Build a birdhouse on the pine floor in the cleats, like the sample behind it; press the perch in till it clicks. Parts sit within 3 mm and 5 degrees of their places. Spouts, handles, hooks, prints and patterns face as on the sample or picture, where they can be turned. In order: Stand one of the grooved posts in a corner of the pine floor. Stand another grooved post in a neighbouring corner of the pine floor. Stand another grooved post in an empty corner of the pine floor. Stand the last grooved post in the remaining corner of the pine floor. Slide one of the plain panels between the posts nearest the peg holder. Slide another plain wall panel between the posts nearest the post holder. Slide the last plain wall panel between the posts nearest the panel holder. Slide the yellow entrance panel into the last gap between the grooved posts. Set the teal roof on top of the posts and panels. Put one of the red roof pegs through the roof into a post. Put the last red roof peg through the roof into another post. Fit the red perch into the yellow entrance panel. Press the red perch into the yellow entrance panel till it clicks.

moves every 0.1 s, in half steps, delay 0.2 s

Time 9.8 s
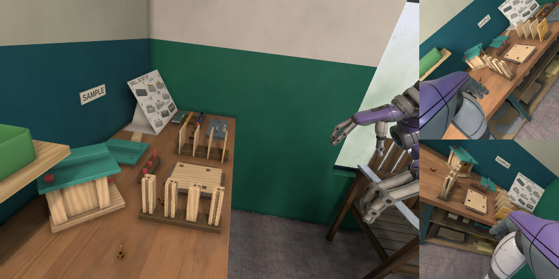C527 R614564388500600500411500546096t515488623i521606624m504606625r487607622e681560418 L579553306500600500589500454096t515512623i521394624m504394625r487393622e608537226

hold
R502494499 L500494500e508490499
R502482499e485496500 L502482499e524470495
R504464499501500502500e476488499 L504466499e536448494
R502454499e475478497 L504452499501500502500e539438495
R502444499e480466493 L502444499e535436501
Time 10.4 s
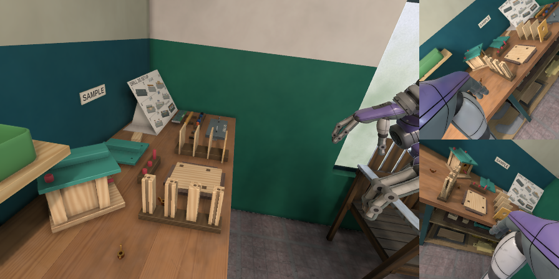C527 R614560388500600500411500546096t515488623i521606624m504606625r487607622e678559418 L579549306500600500589500454096t515512623i521394624m504394625r487393622e612531225

R500450500e486464493 L500448500e527442502
R500458500e495464493 L500456500e520448501
R498460501e500462496 L500460500e517452500
R498460501e502460495 L500460500e515452500
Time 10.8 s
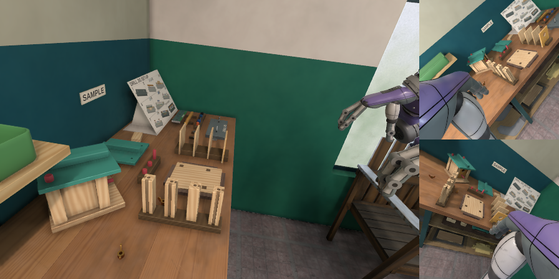C527 R615549388499600500411499546096t515488623i521606624m504606625r487607622e676552416 L579539306499600500589501454096t515512623i521394624m504394625r487393622e618518226

R498462501e500462496 L498462501e513452501
R498460501e500460496 L498460501e514450503
R498462501e500462496 L498462501e514452503
R498470501e504466499 L498470501500500500500e513454501
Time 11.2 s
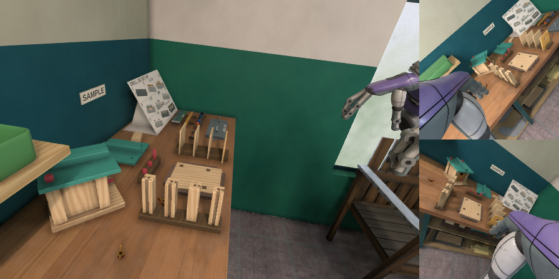C527 R614541388499600500411499546096t515488623i521606624m504606625r487607622e676543415 L579530306499600500589501454096t515512623i521394624m504394625r487393622e621508226

R498486501499500498500e504480500 L496486501e509470501
L496498501499500498500e503486501
hold
L500498500
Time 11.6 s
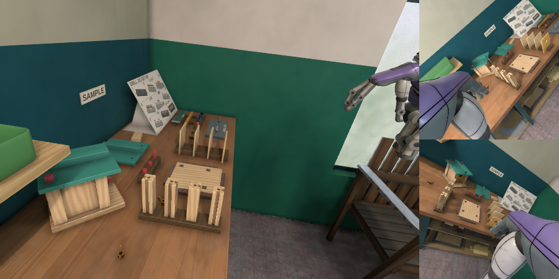C527 R614537388500600500411500546096t515488623i521606624m504606625r487607622e677539415 L579527306500600500589500454096t515512623i521394624m504394625r487393622e623502226

hold
hold
B501499500
B503497502
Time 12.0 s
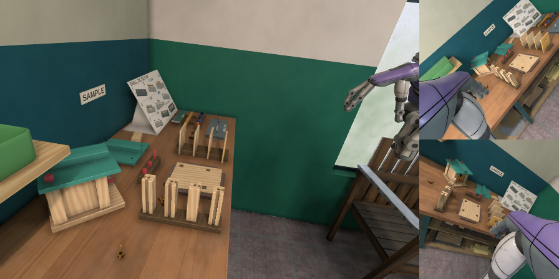C527 R614537388500600500411500546096t515488623i521606624m504606625r487607622e677539415 L579526306500600500589500454096t515512623i521394624m504394625r487393622e623502226

B506493503
B509490505
B511487506
B514484508
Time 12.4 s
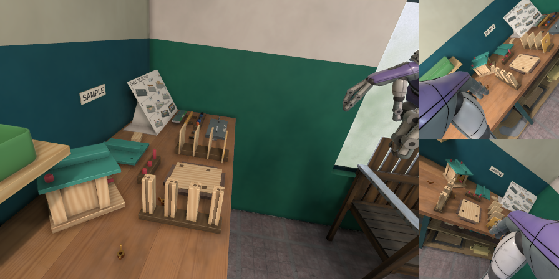C527 R613537390500600500411500545096t515488623i521606624m504606625r487607622e675539418 L578526308500600500589500455096t515512623i521394624m504394625r487393622e622502229

B517481509
B519478510
B521475511
B524473512
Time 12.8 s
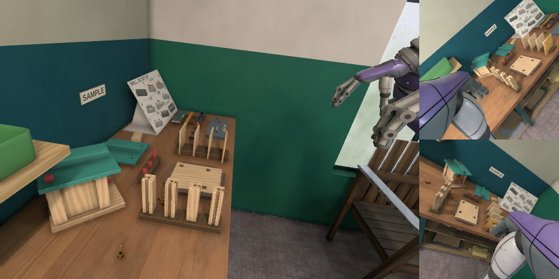C527 R607537398500600500410500543096t515488623i521606624m504606625r487607622e669539427 L575526315500600500590500457096t515512623i521394624m504394625r487393622e621502237

B526471513
B528469515
B530466516
L501500502 B531464517
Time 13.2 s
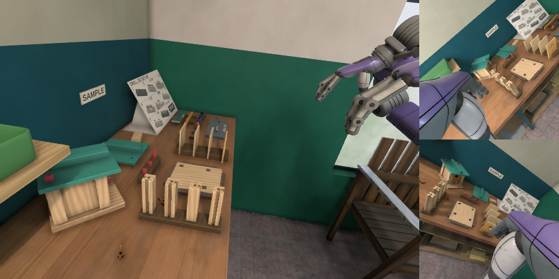C527 R599537410500600500408500539096t515488623i521606624m504606625r487607622e660539442 L570526326500600500592500461096t515512623i521394624m504394625r487393622e620502250

B532464517
B533463517
B535461518
B535460518
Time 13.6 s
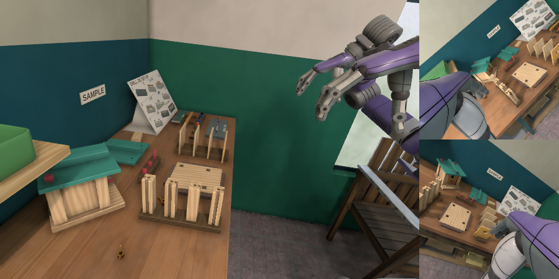C527 R589537425500600500406500535096t515488623i521606624m504606625r487607622e647539460 L564526339500600500594500466096t515512623i521394624m504394625r487393622e617502266

B536460519
B537460519
B536460519
B535460518
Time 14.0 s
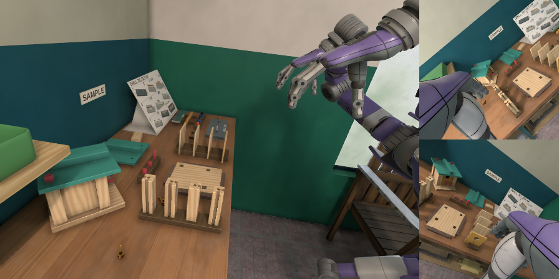C527 R576537441500600500404500530096t515488623i521606624m504606625r487607622e632539479 L555526354500600500596500471096t515512623i521394624m504394625r487393622e612502283

B535460519
B536460519
B534462518
B533464517
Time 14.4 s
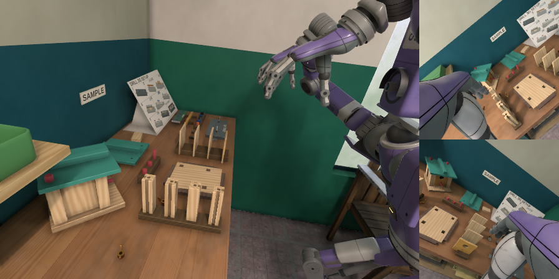C527 R562537456500600500403500524096t515488623i521606624m504606625r487607622e616539496 L546526368500600500597500476096t515512623i521394624m504394625r487393622e607502300

B531465516
B530466515
B528469514
B526471514
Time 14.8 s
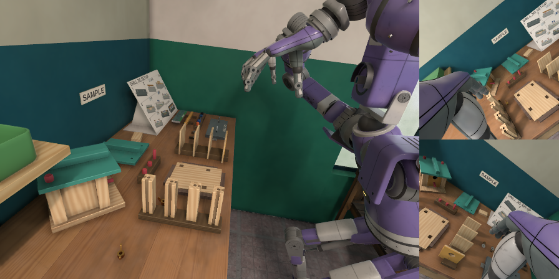C527 R547537470500600500402500519096t515488623i521606624m504606625r487607622e602539511 L536526381500600500598500481096t515512623i521394624m504394625r487393622e602502315

B523473513
B521475512
B519478510
B517481509
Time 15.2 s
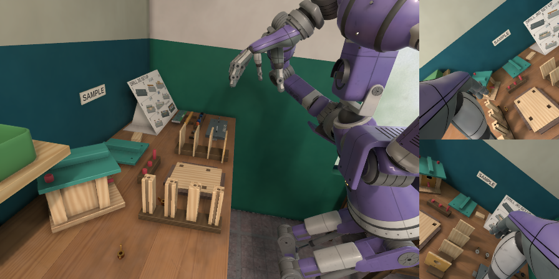C527 R539537477500600500401500516096t515488623i521606624m504606625r487607622e590539522 L531526388500600500599500484096t515512623i521394624m504394625r487393622e597502326

B514485507
B511488506
B508490504
B506493503
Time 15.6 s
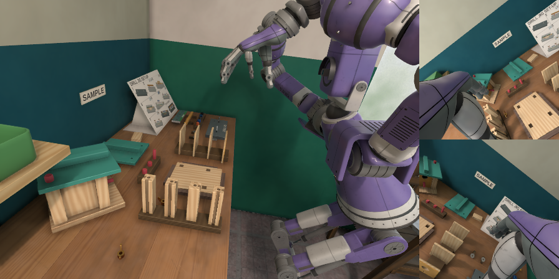C527 R532537483500600500401500514096t515488623i521606624m504606625r487607622e582539529 L526526393500600500599500486096t515512623i521394624m504394625r487393622e594502333

hold
hold
hold
hold
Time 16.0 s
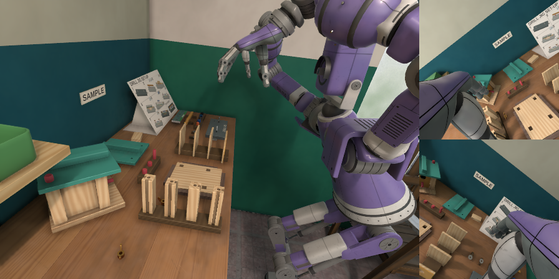C527 R531537484500600500401500513096t515488623i521606624m504606625r487607622e580539531 L525526395500600500599500487096t515512623i521394624m504394625r487393622e593502335

hold
hold
hold
hold
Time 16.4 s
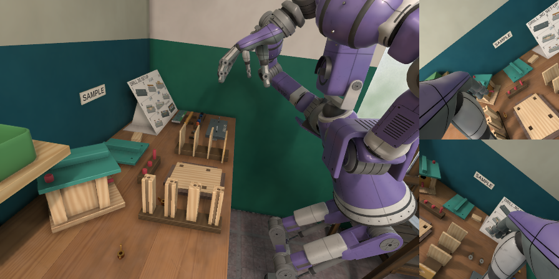C527 R531537484500600500401500513096t515488623i521606624m504606625r487607622e580539530 L525526395500600500599500487096t515512623i521394624m504394625r487393622e593502334

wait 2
Lr500504501
Li501500500m501500500r500524499
Li502500500m502500500r501558481
Lr502560455
Li502500500r503540449
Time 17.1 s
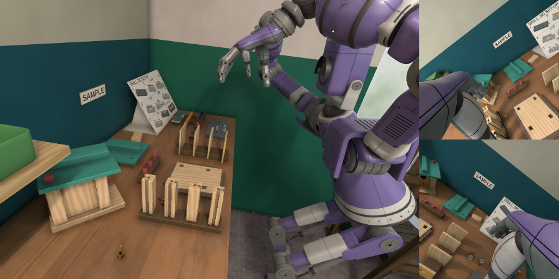C527 R531537484500600500401500513096t515488623i521606624m504606625r487607622e580539531 L525526395500600500599500487096t515512623i522394624m504394625r487408622e593502334

hold
hold
Lr500500495
Lr500499496
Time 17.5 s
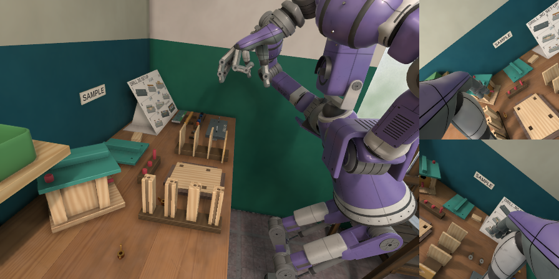C527 R531537484500600500401500513096t515488623i521606624m504606625r487607622e580539531 L525526395500600500599500487096t515512623i524395624m506394625r490461570e593502334

L501498491500498500500r500499497
L500496474501494502500
L500494451501490504500
L502494428504484505500e529518465
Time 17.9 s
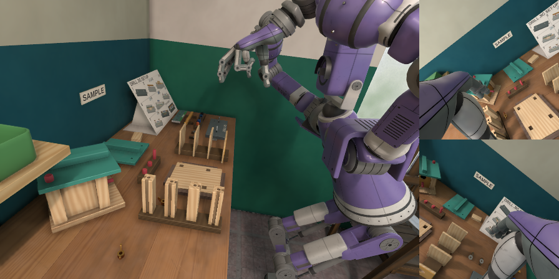C527 R531537484500600500401500513096t515488623i521606624m504606625r487607622e580539531 L525526393500600500599500488096t515512623i524395624m506394625r490460566e594502333

L504496408504480505500e538526455
L508502391506476504500e541536447
L512510379508474503500e543548440
L517522370511474500500e543562436
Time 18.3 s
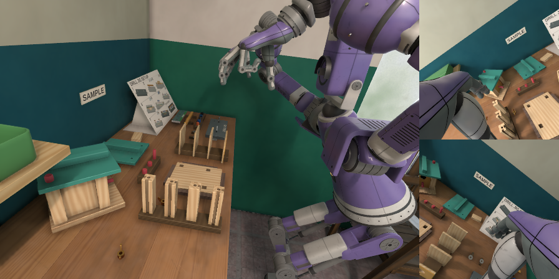C527 R531537484500600500401500513096t515488623i521606624m504606625r487607622e580539531 L526525378497600503600503500096t515512623i524395624m506394625r490460566e601508324

L521536373513474499500e539574435
L521552380514476497500e530588434
L518568398513482495500e518596441
L512582416514486492500e505606447
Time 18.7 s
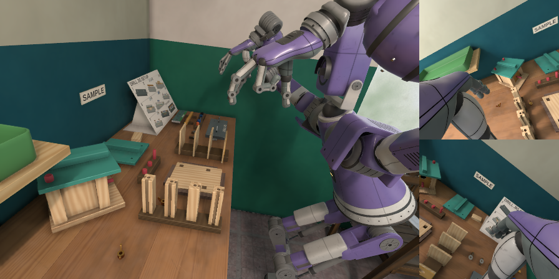C527 R531537484500600500401500513096t515488623i521606624m504606625r487607622e580539531 L529531352495599511598503519096t515512623i524395624m506394625r490460566e609523310

L503590443513492490500e487608458
L493592472512500491500e470606469
L485592500509506490500e453602480
L478582526505512491500e436588491
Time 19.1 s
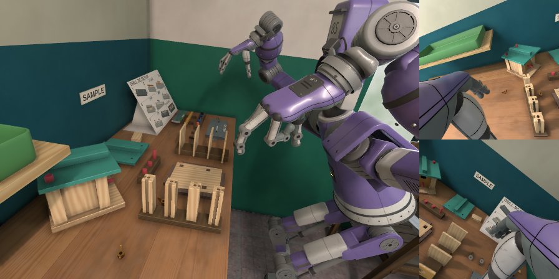C527 R531537484500600500401500513096t515488623i521606624m504606625r487607622e580539530 L531548337499598522596495527096t515512623i524395624m506394625r490460566e607547300

L472570550502518493500e425582506
Re501502502 L471556568496520495500e413566515
L471542578491522499500e405552527
L473524584488524503500e406530535
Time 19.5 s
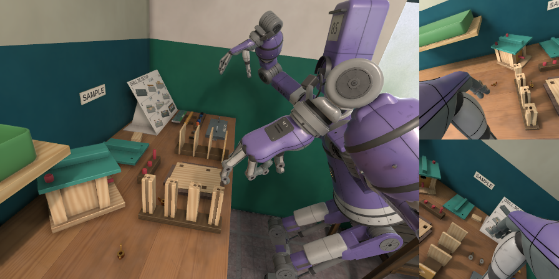C527 R531537484500600500401500513096t515488623i521606624m504606625r487607622e580539531 L526564344506597525598489517096t515512623i524395624m506394625r490460566e592564301

L477514589485524506500e410518540
L484504584483522507500e421504540
L489498575484520508500e432496540
L493494565486518508500e445492535
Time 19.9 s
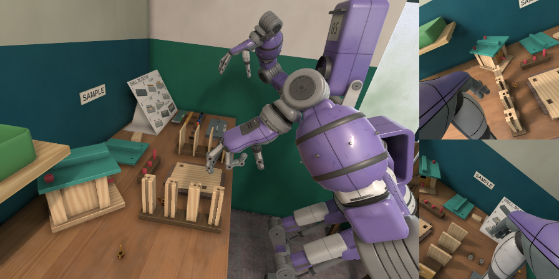C527 R531537484500600500401500513096t515488623i521606624m504606625r487607622e580539530 L521569361507599514600493501096t515512623i524395624m506394625r490460566e573568309

L495492553488514509500e456490530
L498492544488510509500e467488524
L498494529491508506500e477492518
L500496517e488494509
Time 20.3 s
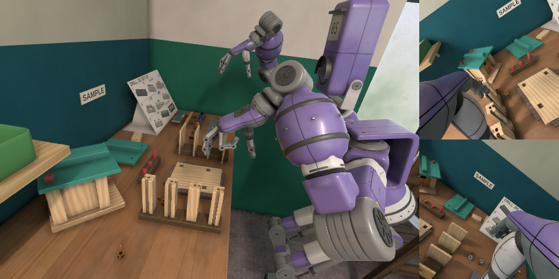C527 R531537484500600500401500513096t515488623i521606624m504606625r487607622e580539530 L519568373502600503599498490096t515512623i524395624m506394625r490460566e563566316

L500498506498502501500
L500500500
hold
hold
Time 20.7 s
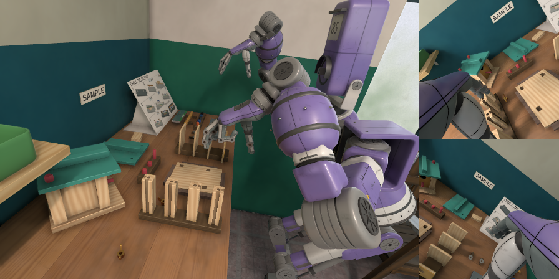C527 R531537484500600500401500513096t515488623i521606624m504606625r487607622e580539531 L519567376500600500599500487096t515512623i524395624m506394625r490460566e561565317

R496500510500502500500 L499504498500490500500t500495501i500509501m500506500e506492493
R490500523500506500500e514496509 L498510494500478500500t500489501i500514501m500511500e508484493
R482500546500512500500e531490518 L497512493500468500500t500489501i500514500m500512500e504482494
R476498565500516500500e539488521 L496514491500464500500t500487500i500511500m500512500e501482497
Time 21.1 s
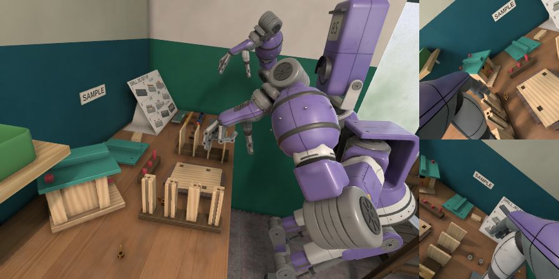C527 R530537486501600500401501515096t515488623i521606624m504606625r487607622e582538531 L519568376500600500600500495091t515507624i524403626m506399625r490460566e562564316

R472500580500520500500e531498518 L498516490500462500500t500488500i500512500m500512500e504482500
R469500583501522502500 L498516490500464500500t500487500i500513500m500512500e500484500
R470502581501520502500 L496516489500462500500t500487500i500512500m500512500e497482503
R471500574501518502500e507506508 L496516491500462500500t500488500i500505500m500512500e501474502
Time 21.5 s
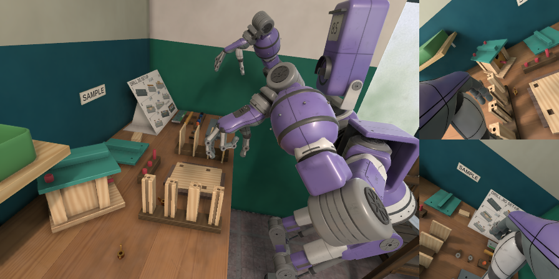C527 R524537501501600500404501528096t515488623i521606624m504606625r487607622e588538535 L519571374501600500598500521060t515492624i524419625m506414625r490460566e563560316

R480500553500514500500 L496516491500464500500t500496500i500504500m500505500e505464502
R487502533500510500500 L498516490500462500500t500498500m500504500e504460505
R493500516 L496516491500462500500t500501500i500501500m500501500e504458505
L496516491500462500500t500492499i499504499m500505499r500500499e503458507
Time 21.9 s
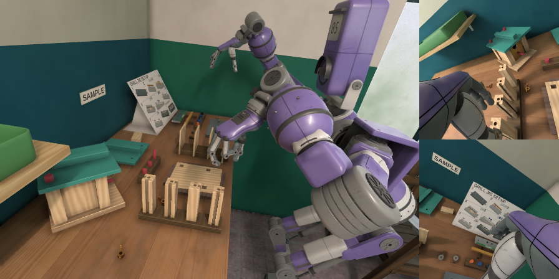C527 R520537513500600499408501538096t515488623i521606624m504606625r487607622e588538536 L518575372500600500589500547043t515483624i524426625m506424625r490460566e563553317

L496514491500462500500t500499500i500501500m500501500r500500501e501462508
L498516490500462500500t500494499i500503499m500503499r500500499e500464511
L497516488500464500500t500501500i500498500m500499500r500500501e499466513
L496516491500464500500e498464516
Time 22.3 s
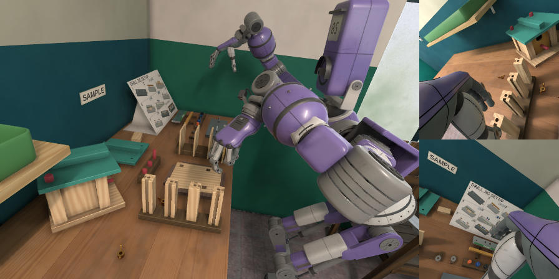C527 R519537514500600500408500539096t515488623i521606624m504606625r487607622e589539536 L517578370500600500572499569037t515479624i524428625m506427625r490460566e563545319

L496516491500462500500i500498501e496468517
L497516488500460500500e494474517
L497516488500462500500e494476517
L496516491500464500500e491478521
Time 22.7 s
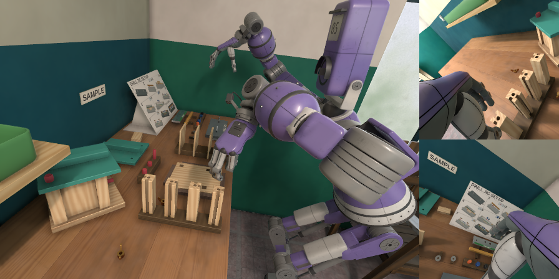C527 R519537514500600500408500539096t515488623i521606624m504606625r487607622e589539536 L517581367500600501551499586038t515479624i523426625m506427625r490460567e563539322

L496516491500462500500e490482519
L496514491500464500500e490484519
L496514491499468498500e491488516
L497512493499474498500e493490514
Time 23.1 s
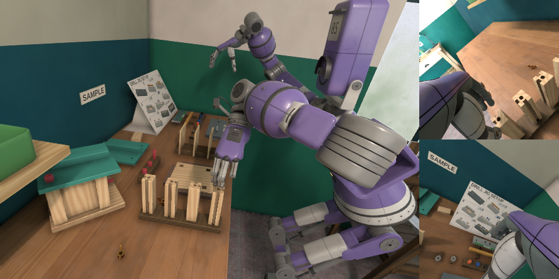C527 R519537514500600500408500539096t515488623i521606624m504606625r487607622e589539536 L516585365500600501526499597038t515479624i524426626m506427625r490460567e561535326

L500506496500484500500e495496509
hold
hold
hold
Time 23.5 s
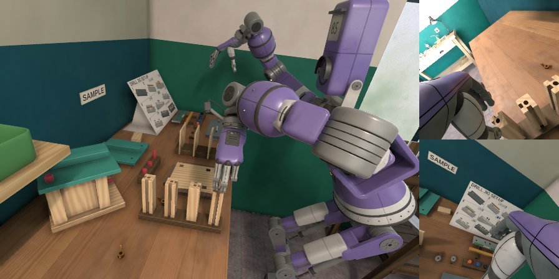C527 R519537514500600500408500539096t515488623i521606624m504606625r487607622e589539536 L516586364500600501513499599038t515479624i524426626m506427625r490460567e560534327

L499508503
L499518503
L500532504
L501538502498500501500t500498501i500503500m500502501
L501534502t500497500m500501500r500500499
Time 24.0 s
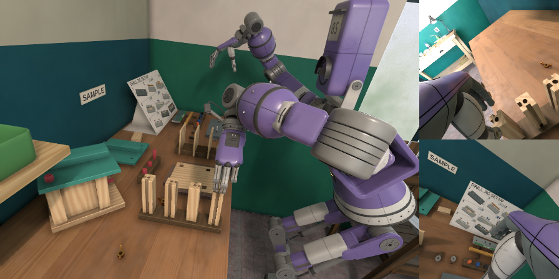C527 R519537514500600500408500539096t515488623i521606624m504606625r487607622e589539536 L515589365500600501513499599038t515479624i524426626m506427625r490460567e559535327

L500524500t501483497i499509498m500507498r500500498
L500512500t500498500i500501500m500501500r500500499
Lt501487497i500507498m500507498r500500499
Lt501487496i499508498m500507498r500500497
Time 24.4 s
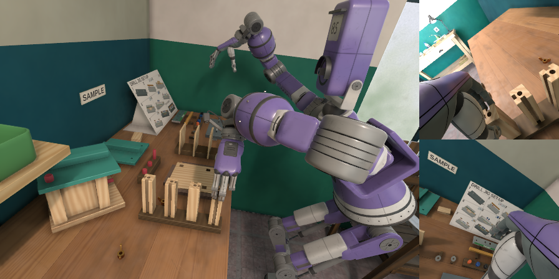C527 R519537514500600500408500539096t515488623i521606624m504606625r487607622e589539536 L516595365500600500513500599027t515472623i523431625m506430624r490460565e558537328

Lt502476492i499514497m500512496
Lt504466485i498519494m500517493r500500497
Lt504466485r500500497
Lt504464484i497521493m499519493
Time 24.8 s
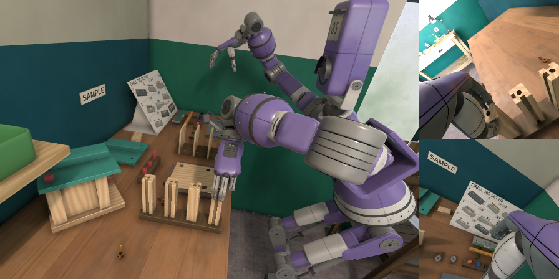C527 R519537514500600500408500539096t515488623i521606624m504606625r487607622e589539536 L516595365500600500513500599024t515471623i524432625m506432624r490460562e558537328

Lr500500497
Lr500499497
Lt505463483
L500494500
